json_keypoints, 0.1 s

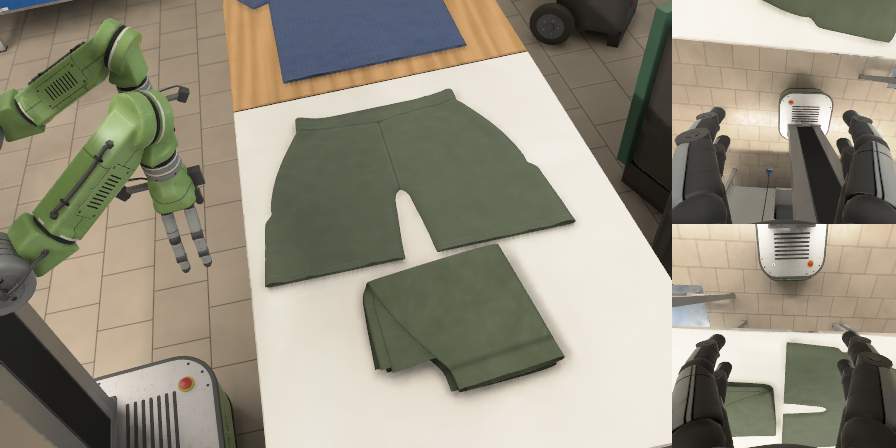R 379 -62 225, 0 0 -100, 0 100 0, 126, tips 18 -74 147, 18 74 147, -18 74 147, -18 -74 147. L 335 188 201, 0 0 -100, 0 -100 0, 126, tips 18 74 147, 18 -74 147, -18 -74 147, -18 74 147. Base. Camera 563 -869 1064, 5 66 -75, 97 -22 -13
{"right": {"points": [379.0, -62.0, 345.1, 379.3, -134.9, 225.0, 379.3, 11.2, 225.2], "thumb": [18.4, -73.8, 146.7], "index": [18.4, 73.6, 146.7], "middle": [-18.4, 73.6, 146.7], "ring": [-18.4, -73.6, 146.7]}, "left": {"points": [334.4, 188.1, 321.2, 334.9, 115.1, 201.1, 334.9, 261.2, 201.3], "thumb": [18.4, 74.0, 146.6], "index": [18.4, -74.1, 146.5], "middle": [-18.4, -74.1, 146.5], "ring": [-18.4, 74.1, 146.5]}, "base": [0.0, 0.0, 0.000]}

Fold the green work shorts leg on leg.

{"right": {"points": [381.2, -60.9, 344.3, 381.4, -133.9, 224.3, 381.4, 12.2, 224.4]}, "left": {"points": [336.5, 189.1, 320.2, 336.8, 116.1, 200.2, 336.8, 262.2, 200.2]}, "base": [23.9, 5.3, 0.005]}
